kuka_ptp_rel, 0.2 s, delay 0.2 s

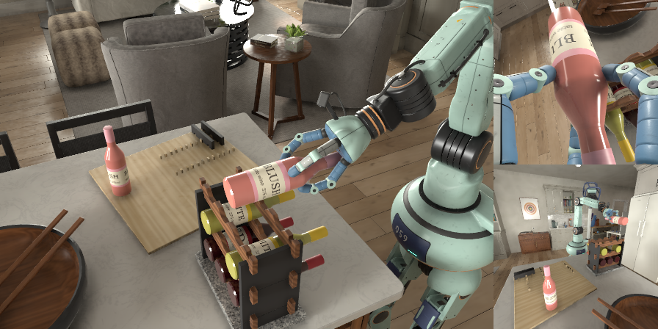R joints -20 -5 111 -66 26 -145, 564 91 427, 87 -11 -48, -44 -60 -67, 55, tips 0 -32 145, 32 22 146, -29 19 146. Torso joints 320. Base. Camera 928 663 954, -33 -73 -60, -90 43 -2

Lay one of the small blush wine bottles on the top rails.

PTP_REL {A1 0.92, A2 1.52, A3 3.76, A4 -14.16, A5 0.61, A6 12.75}
GRIP(39.6)
SET_thumb({thumb_x 0.0, thumb_y -0.9, thumb_z 1.0})
